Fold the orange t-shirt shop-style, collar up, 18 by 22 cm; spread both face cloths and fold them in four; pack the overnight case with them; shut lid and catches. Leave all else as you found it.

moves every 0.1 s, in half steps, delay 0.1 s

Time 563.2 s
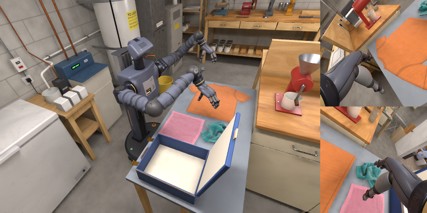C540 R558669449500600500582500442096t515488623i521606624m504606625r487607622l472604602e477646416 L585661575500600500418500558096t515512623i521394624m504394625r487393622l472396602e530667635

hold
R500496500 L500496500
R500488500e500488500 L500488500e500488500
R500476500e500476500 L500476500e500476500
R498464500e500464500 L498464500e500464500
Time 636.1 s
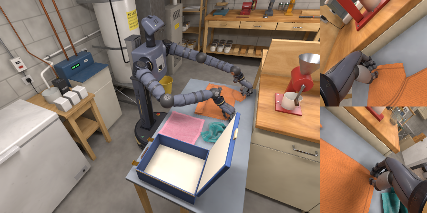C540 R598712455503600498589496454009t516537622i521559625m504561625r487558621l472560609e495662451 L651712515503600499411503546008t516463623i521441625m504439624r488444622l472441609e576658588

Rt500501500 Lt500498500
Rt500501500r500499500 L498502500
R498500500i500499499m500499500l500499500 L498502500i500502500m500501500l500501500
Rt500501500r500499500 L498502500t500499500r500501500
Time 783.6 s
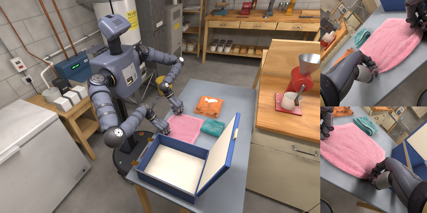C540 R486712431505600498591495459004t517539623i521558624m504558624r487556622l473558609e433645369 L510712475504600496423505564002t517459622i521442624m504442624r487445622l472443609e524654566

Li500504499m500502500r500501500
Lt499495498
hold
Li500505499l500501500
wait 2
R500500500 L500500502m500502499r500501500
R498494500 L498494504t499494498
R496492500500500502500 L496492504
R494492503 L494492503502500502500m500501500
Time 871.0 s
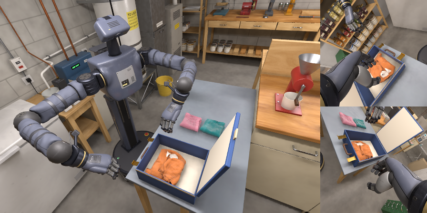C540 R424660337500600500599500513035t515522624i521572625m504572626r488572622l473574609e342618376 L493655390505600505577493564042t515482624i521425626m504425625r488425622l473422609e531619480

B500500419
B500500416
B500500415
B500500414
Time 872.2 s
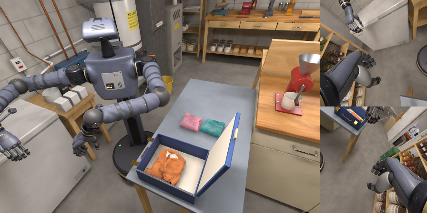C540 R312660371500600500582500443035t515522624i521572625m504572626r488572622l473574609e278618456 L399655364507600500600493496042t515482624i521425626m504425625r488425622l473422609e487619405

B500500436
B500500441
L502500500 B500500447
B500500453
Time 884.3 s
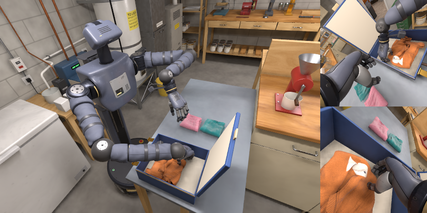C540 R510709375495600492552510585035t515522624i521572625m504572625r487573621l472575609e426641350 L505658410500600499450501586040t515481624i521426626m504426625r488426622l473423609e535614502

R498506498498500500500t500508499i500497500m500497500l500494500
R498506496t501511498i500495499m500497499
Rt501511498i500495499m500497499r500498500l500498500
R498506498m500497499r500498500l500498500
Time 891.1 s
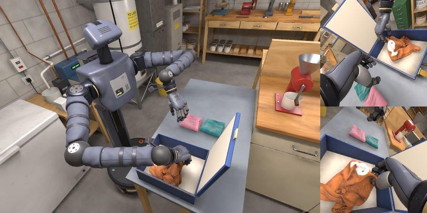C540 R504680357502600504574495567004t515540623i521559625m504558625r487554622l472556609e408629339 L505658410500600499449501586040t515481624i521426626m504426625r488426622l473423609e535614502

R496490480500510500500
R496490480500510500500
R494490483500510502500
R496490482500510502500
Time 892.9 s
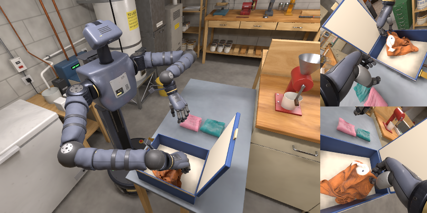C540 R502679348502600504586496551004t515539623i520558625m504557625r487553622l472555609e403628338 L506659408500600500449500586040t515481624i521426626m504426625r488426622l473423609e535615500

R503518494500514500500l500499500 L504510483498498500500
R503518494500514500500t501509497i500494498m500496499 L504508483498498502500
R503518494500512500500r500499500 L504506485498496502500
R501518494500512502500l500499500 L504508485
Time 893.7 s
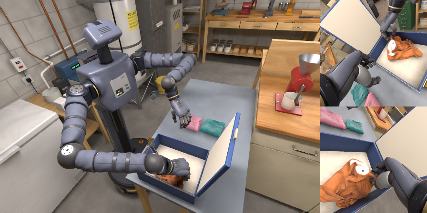C540 R503687345502600505594496534003t515539624i521558625m504557626r487552622l472553609e402630338 L508662401499600498445501584040t515481624i521426626m504426625r488426622l473423609e534617494

R502522500500510500500 L504508485498496500500
R502520500500508500500 L504508485
R502518500500508500500 L504508483500498500500
R502520500500510500500 L504508483498498500500
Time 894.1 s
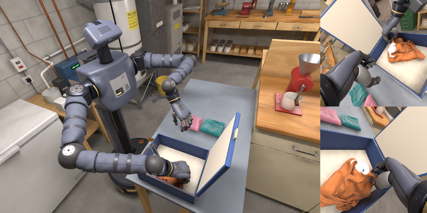C540 R504691345502600505596496527003t515539624i521558625m504557626r487552622l472553609e402631338 L509664397498600497444502583040t515481624i521426626m504426625r488426622l473423609e534619491

R502522500500510500500 L504508483498496500500
R502520500500510500500 L504508485
R504520500500508500500 L504508485
R504520500500508500500 L504508483498498502500
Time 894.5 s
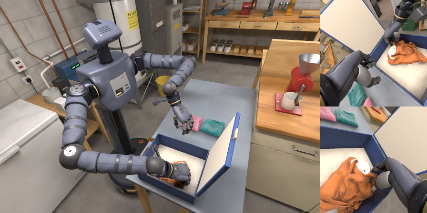C540 R504696345503600505598496520003t515539624i521558625m504557626r487552622l472553609e403632338 L510666393498600496442502581040t515481624i521426626m504426625r488426622l473423609e533620489

R502518500500508502500 L504508483
R500510500500506500500 L501504492498498500500
R500504500 L500502498
hold
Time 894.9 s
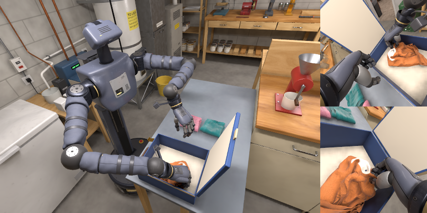C540 R505699345503600505599497515003t515539623i521558625m504557626r487552622l472553609e403633339 L511668390497600495441502581040t515481624i521426626m504426625r488426622l473423609e532621486

hold
hold
R498498498502492500500 L503508490502494500500
R496496496504486498500 L504518479502488502500r500499500
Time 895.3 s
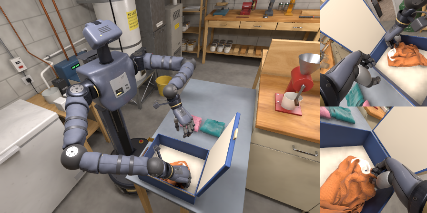C540 R505699345503600505599496517003t515539623i521558625m504557626r487552622l472553609e403634339 L511668390498600495439502580040t515481624i521426626m504426625r488426622l473423609e532621485

R496498496504482496500 L503522473502486502500
R498498496504482496500 L503522473504486502500
R498496496504482496500 L503522475504488502500e488500467
R498494496504480496500 L505522475502488502500t500501500i500499500m500499500l500499500e486502465
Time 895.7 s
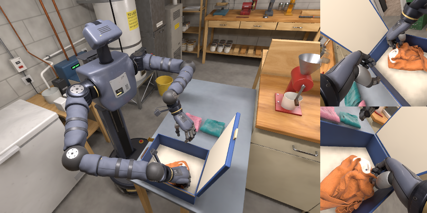C540 R504699344505600508596493528003t515539623i521558625m504557626r487552622l472553609e403636339 L512673385496600498433499574040t515481624i521426626m504426625r488425622l473423609e530623480

R496494498504480496500 L505520475502486500500
R496496498504482496500 L503522475502486500500
R498498496504482496500 L503522475502486502500
R498496496504482496500 L503522473502486502500
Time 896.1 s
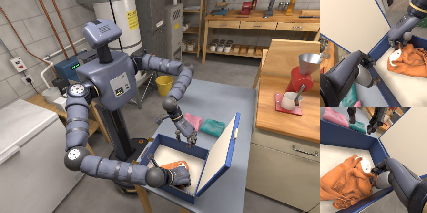C540 R504698343507599511591489541003t515539623i521558625m504557626r487552622l472553609e404638340 L513677380496600499426498567041t515481624i521425626m504425625r488425622l473423609e527624473

R496496496504482496500 L505522473502486502500
R498496496504482496500 L505522475502488500500
R498498498 L503522475502488500500
R500498500502496500500m500496498 L503522475502486502500i500499500m500499500r500499500l500499500
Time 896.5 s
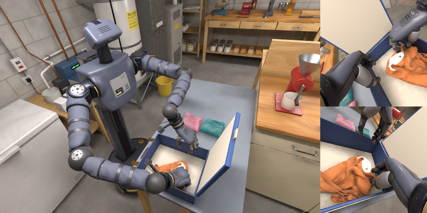C540 R503697343508599515584485552003t516539623i521558625m504557626r487552622l472553609e406641341 L513682374495600501420496559042t515482624i521425626m504425625r488425622l472422609e523627466

L503522475502486502500
L503520475502486502500
L505522475504486500500
L505522475504488500500t500501500
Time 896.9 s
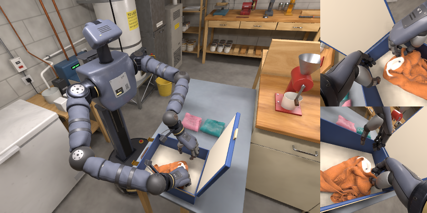C540 R503697343508598516584485553003t516539623i521558625m504557626r487552622l472553609e407641342 L514687369493600502414493550042t515482624i521424626m504424625r488424622l472422609e519630459

L503522475502488502500
L503520477500488502500
L502512486500492500500
hold
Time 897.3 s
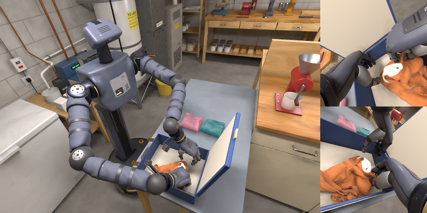C540 R503697343508598516584485552003t516539623i521558625m504557626r487552622l472553609e407641342 L515691364492600503410491542043t515482624i521424626m504424625r488424622l472422609e513632453

hold
hold
hold
hold
hold
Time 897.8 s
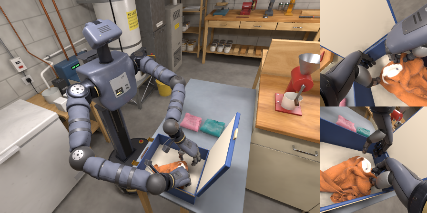C540 R503697343508598516584485552003t516539623i521558625m504557626r487552622l472553609e407641342 L515692363492600503410492542043t515482624i521424626m504424625r488424622l472422609e512632452

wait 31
L500506504498494502500
L501512510494488503500
L501514512494486503500
L501512512494488503500
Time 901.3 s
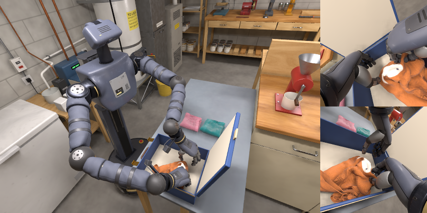C540 R503697343508598516584485552003t516539623i521558625m504557626r487552622l472553609e407641342 L515693364491600501408491538043t515482624i521424626m504424625r488424622l472422609e512634453

L501514512494488503500e509504511
Re498496498 L501514512492486503500t500499500i500501500l500501500
L503514512492486501500m500501500
L501514510494488501500
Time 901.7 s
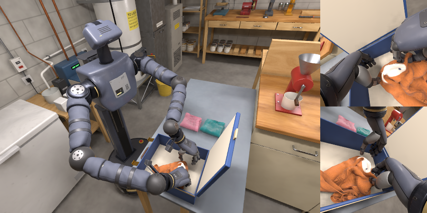C540 R503697343508598516584485552003t516539623i521558625m504557626r487552622l472553609e406641341 L516696366489599495405491529043t515482624i521424626m504424625r488424622l472422609e514635455

L501518508
L500518502
L500518500500498502500
L500518500
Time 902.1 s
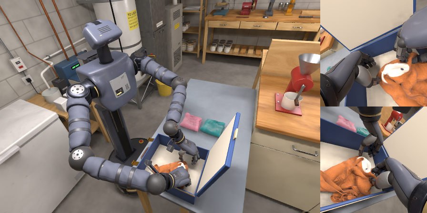C540 R503697343508598516584485552003t516539623i521558625m504557626r487552622l472553609e407640341 L516699368489599492403492524042t515481624i521425626m504425625r488424622l472423609e514638456

L500518500500500500500
L500520500
L500520500
L500518500
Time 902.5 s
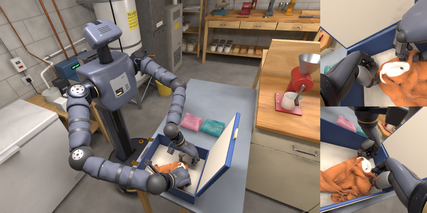C540 R503697343508598516584485552003t516539623i521558625m504557626r487552622l472553609e407640341 L516704368489599492403491524042t515481624i521425626m504425625r488424622l472423609e513640456

L498518500
L498520500
L500520500
L500516500i500501500r500503500l500503500
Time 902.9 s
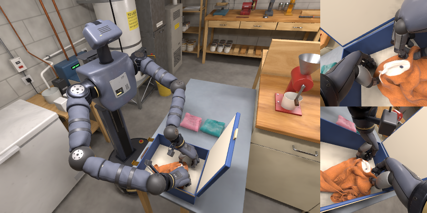C540 R503697343508598516584485552003t516539623i521558625m504557626r487552622l472553609e407640341 L516708368489599492403491524041t515481624i521425626m504425625r488424622l472423609e512642456

L498510502t500495500i500503500m500501500r500507500l500506500
Lt500497500m500502500r500503500l500502500
L498504502t500496500m500501500r500505500l500504500
L498504500t500492499i500504499m500503500r500504500l500504500
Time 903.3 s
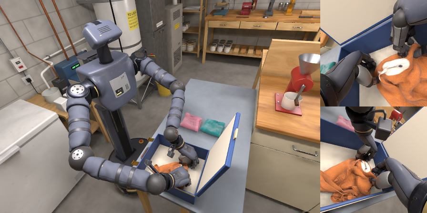C540 R503697343508598516584485552003t516539623i521558625m504557626r487552622l472553609e407640341 L516710368489599492403491524038t515480624i521427626m504426625r488429622l472427609e512643456

L498504500500500502500t501489498i500506499m500503499
L498504502t500499500i500501500m500501500
L500504502t500496500i500502500m500501500r500502500l500502500
L498504502t500501500i500499500m500500501
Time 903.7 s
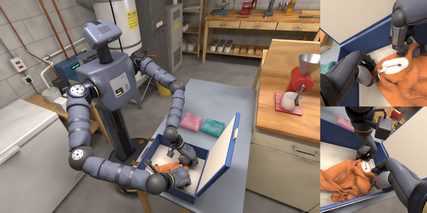C540 R503697343508598516584485552003t516539623i521558625m504557626r487552622l472553609e407640341 L515710368488599492403490524029t515474624i521432625m504429625r488433622l472431609e512644456

Lt500496500i500502500m500501500
L498504502t500494499i500503500m500502500r500501500l500501500
L496504502500500502500t500492498i500505499m500503499
Lt500495499i500503499r500502500l500502500
